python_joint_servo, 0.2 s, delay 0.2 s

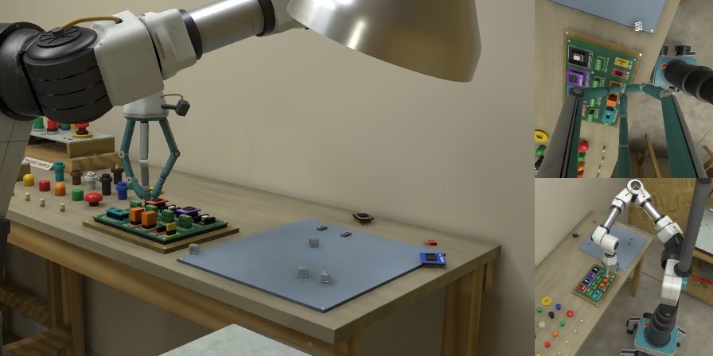R joints 120 38 -111 121 -77 76 108, 388 -74 90, 0 0 -100, -87 50 0, 11, tips 0 -13 199, 10 5 199, -11 6 200. Torso joints 281. Base. Camera -681 -868 418, 87 44 -22, 45 -89 2
arm.servo_j([2.091, 0.664, -1.945, 2.118, -1.338, 1.320, 1.882])
arm.gripper.move(0.011)
arm.move_thumb(0.000, -0.013, 0.199)
arm.move_index(0.010, 0.005, 0.199)
arm.move_middle(-0.011, 0.006, 0.200)
torso.move(0.281)
base.move(0.000, 0.000, 0.000)

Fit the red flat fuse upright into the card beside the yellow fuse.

arm.gripper.move(0.035)
arm.move_thumb(0.000, -0.020, 0.200)
arm.move_index(-0.029, -0.017, 0.175)
arm.move_middle(-0.018, 0.010, 0.200)
